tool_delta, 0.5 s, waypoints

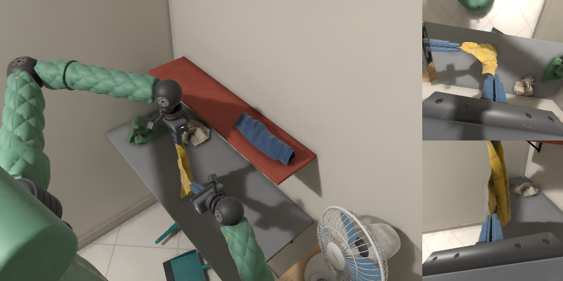R -59 935 670, -55 40 73, 78 -6 62, 2. L -115 825 789, 7 100 0, -55 4 84, 2. Base. Camera 1164, 0 72 69, 100 0 0

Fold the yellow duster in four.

R508500479499476497498 L510503510503495543498 B500500500
